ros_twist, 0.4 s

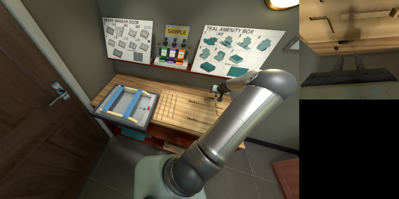R 574 -432 102, 54 -20 -82, 35 94 0, 34. Base. Camera 10 145 698, 65 -4 -75, -6 -100 0

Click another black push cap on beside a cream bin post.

twist: {linear: {x: 0.012, y: -0.096, z: -0.088}, angular: {x: 0.00, y: -0.01, z: 0.00}}
gripper: {position: 0.034}
cmd_vel: {linear: {x: 0.000, y: 0.000}, angular: {z: 0.000}}
